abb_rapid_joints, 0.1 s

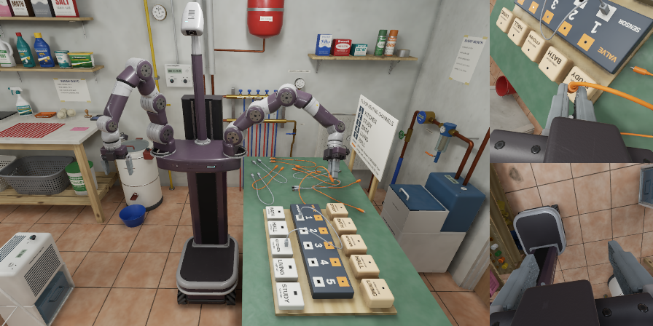R joints 31 5 1 135 0 39 -31, 284 -323 195, 0 0 -100, 0 -100 0, 94. L joints 79 42 1 84 -132 -62 6, 296 633 195, 64 -11 -76, -72 -42 -55, 12. Torso joints 771. Base. Camera 1330 242 823, -88 0 -48, -1 100 1
T_ROB_R: MoveAbsJ [31.2,4.8,1.0,135.0,0.1,39.1,-31.2], vmax, fine, tool0;
T_ROB_R: g_MoveTo 94.0;
T_ROB_L: MoveAbsJ [78.9,42.2,1.4,83.9,-132.2,-61.9,6.3], vmax, fine, tool0;
T_ROB_L: g_MoveTo 11.6;
Set_torso [770.6];
Set_base [0.0,0.0,0.0];

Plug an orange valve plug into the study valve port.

T_ROB_R: MoveAbsJ [31.2,4.8,1.0,135.0,0.0,39.1,-31.1], vmax, fine, tool0;
T_ROB_L: MoveAbsJ [77.2,47.0,-0.8,78.1,-134.8,-63.3,25.7], vmax, fine, tool0;
T_ROB_L: g_MoveTo 0.0;
Set_base [-0.1,0.0,0.0];
